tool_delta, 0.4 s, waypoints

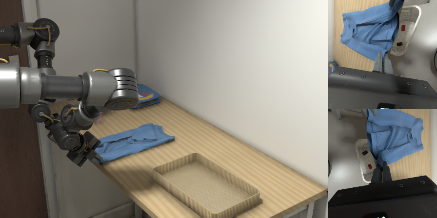R -238 840 1449, 38 74 56, 63 -65 43, 5. L -312 840 1559, 65 74 16, -63 65 -43, 4. Base. Camera 867, 0 41 91, 100 0 0

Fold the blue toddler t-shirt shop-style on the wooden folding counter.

R504523482517500504495 L503480481483500496496 B500500500
